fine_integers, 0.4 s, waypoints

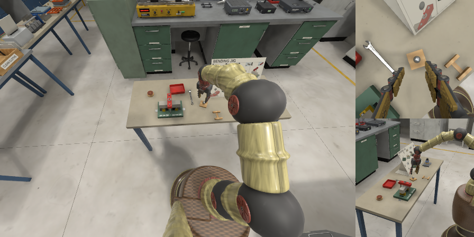R 656 65 874, 23 -13 -96, -50 -87 0, 50. Base. Camera 45 199 1558, 51 5 -86, 10 -100 0
65623,6469,87402,29456,-7821,3932,4956,0,0,0

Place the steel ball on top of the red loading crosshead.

66436,5045,85217,29348,-8337,3575,4956,3,-4,-2
